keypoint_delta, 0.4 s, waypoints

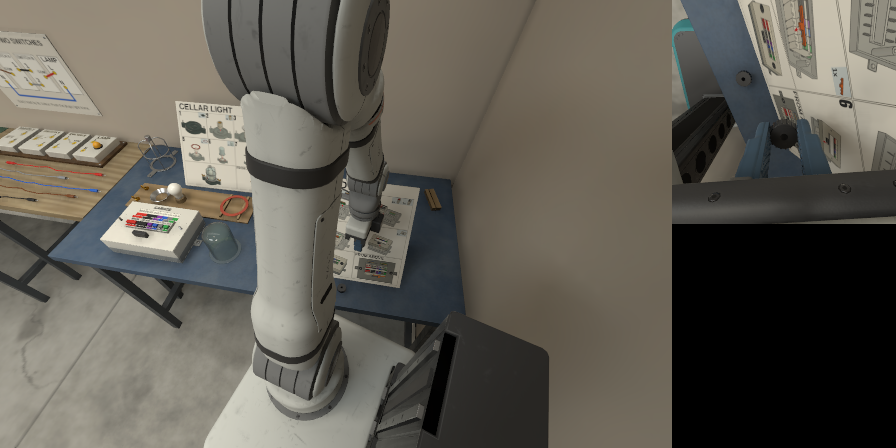R 63 589 411, 1 100 0, 37 0 93, 24. Base. Head -64 51. Camera 760, 0 78 62, 100 0 0

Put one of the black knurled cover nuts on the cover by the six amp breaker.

R391490530518500507478500493 B500500500 E500500
